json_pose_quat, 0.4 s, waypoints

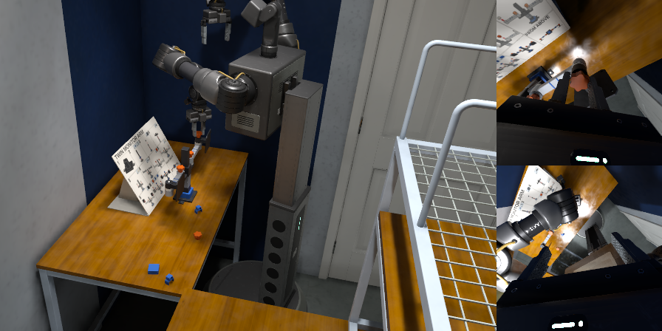R 330 -81 1481, 0 0 -100, -40 -92 0, 110. L 398 -71 1026, 0 0 -100, -52 -86 0, 32. Base. Camera -619 1626 2013, 35 -79 -50, -89 -44 7
{"right": {"position": [0.330, -0.081, 1.481], "rotation": [0.002, -0.979, 0.206, 0.000], "gripper": 0.110}, "left": {"position": [0.398, -0.071, 1.026], "rotation": [0.000, -0.963, 0.268, 0.002], "gripper": 0.032}, "base": [0.000, 0.000, 0.000]}

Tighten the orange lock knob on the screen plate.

{"right": {"position": [0.330, -0.080, 1.481], "rotation": [0.001, -0.979, 0.201, 0.001]}, "left": {"position": [0.398, -0.071, 1.025], "rotation": [0.000, -0.762, 0.648, 0.000], "gripper": 0.022}}
